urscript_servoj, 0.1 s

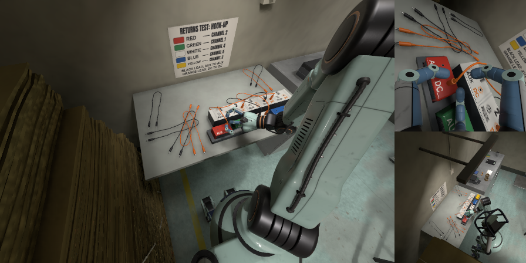R joints 44 26 135 85 68 -84, 374 -80 962, 61 64 -47, 76 -64 12, 41, tips 0 -29 133, 25 14 132, -24 14 132. Torso joints 268. Base. Camera 39 189 1503, 51 -17 -85, -31 -95 0
servoj([0.7614, 0.4587, 2.3550, 1.4860, 1.1862, -1.4683])
rq_move(181)
set_thumb([0.000, -0.029, 0.133])
set_index([0.025, 0.014, 0.132])
set_middle([-0.024, 0.014, 0.132])
set_torso([0.268])
set_base([0.000, 0.000, 0.0000])

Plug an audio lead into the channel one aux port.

servoj([0.7869, 0.4328, 2.3570, 1.4532, 1.1975, -1.4442])
rq_move(183)
set_thumb([0.000, -0.028, 0.133])
set_index([0.024, 0.014, 0.133])
set_base([0.000, 0.000, 0.0001])
